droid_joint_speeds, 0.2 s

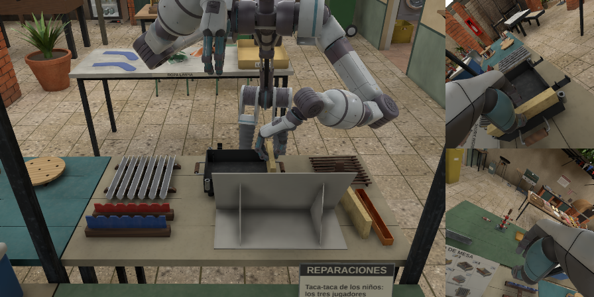R joints 104 21 -47 87 48 -107 44, 814 -61 560, 0 0 -100, 100 0 0, 30, tips 21 33 153, 30 83 155, 6 83 154. L joints 50 39 -37 118 71 -79 -29, 557 79 131, 1 -1 -100, -16 99 -1, 14, tips 21 -40 153, 29 -74 155, 6 -75 154. Torso joints 509. Base. Camera 1774 147 892, -84 -17 -52, -19 98 -2

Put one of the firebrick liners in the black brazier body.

[0.00, 0.00, 0.00, 0.00, 0.00, 0.00, 0.00, 0.75, 0.000, 0.000, 0.000, 0.000, 0.000, 0.000, 0.000, 0.000, 0.000, -0.02, -0.01, -0.02, -0.03, -0.03, 0.03, -0.03, 1.00, 0.000, 0.000, 0.000, 0.000, 0.000, 0.000, 0.000, 0.000, 0.000, 0.000, 0.000, 0.000, 0.00]
